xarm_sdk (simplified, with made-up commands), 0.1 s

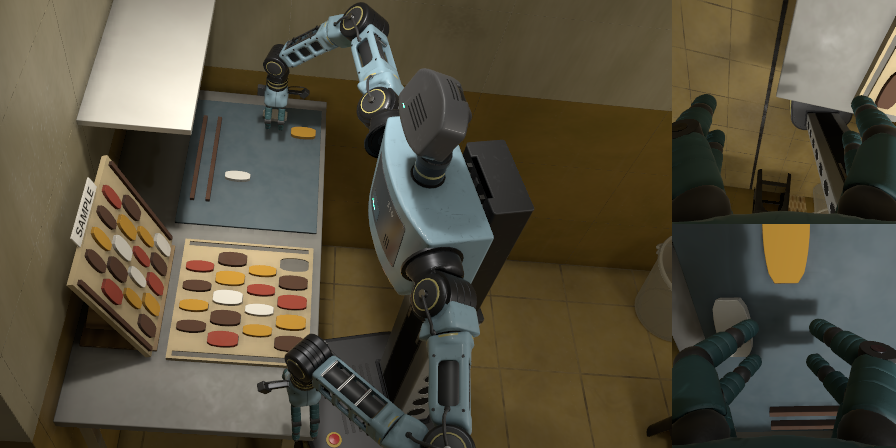R 231 -640 61, 0 1 -100, 22 98 1, 43, tips 19 -29 131, 19 29 131, -19 30 131, -19 -30 131. L 322 270 172, 0 0 -100, 0 -100 0, 112, tips 19 66 131, 19 -66 131, -19 -66 131, -19 66 131. Base. Camera 524 830 1628, -20 -55 -81, -97 20 11
right.set_servo_cartesian([231.2, -640.2, 61.1, 179.6, -0.3, 167.2])
right.set_gripper_position(325)
right.move_thumb(18.7, -29.4, 130.7)
right.move_index(18.6, 29.5, 130.7)
right.move_middle(-18.6, 29.6, 131.1)
right.move_ring(-18.6, -30.0, 131.0)
left.set_servo_cartesian([321.9, 270.1, 171.6, 180.0, -0.2, 0.0])
left.set_gripper_position(850)
left.move_thumb(18.6, 66.1, 131.1)
left.move_index(18.6, -66.1, 131.0)
left.move_middle(-18.6, -66.1, 131.0)
left.move_ring(-18.6, 66.1, 131.0)
base.move(0.0, 0.0, 0.0)

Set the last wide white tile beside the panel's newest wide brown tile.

right.set_servo_cartesian([219.4, -690.8, 52.1, 180.2, -0.1, 167.3])
right.set_gripper_position(326)
right.move_thumb(18.7, -29.2, 130.7)
right.move_index(18.6, 29.8, 130.7)
right.move_middle(-18.6, 29.9, 131.1)
right.move_ring(-18.6, -30.2, 131.0)
left.set_servo_cartesian([322.0, 270.0, 171.6, 180.0, -0.2, 0.1])
base.move(-0.1, -0.2, 0.0)
